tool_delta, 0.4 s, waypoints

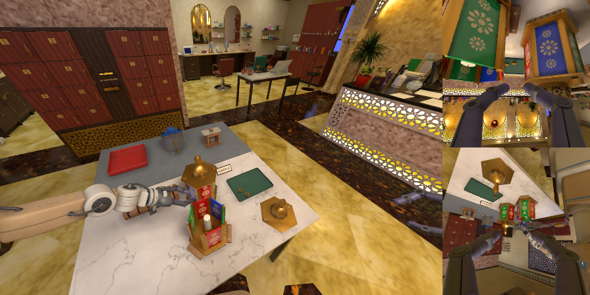R 502 387 200, -78 57 27, -33 0 -95, 50, tips 0 -34 146, 0 33 146. L -144 559 366, 66 61 44, -58 4 81, 22, tips 0 20 146, 0 -19 146. Base. Camera 765, 0 63 78, 100 0 0

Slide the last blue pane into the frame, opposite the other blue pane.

R500500500500500500500t500500500i500501499 L551576434458502468501t500500500i500499500 B500500500
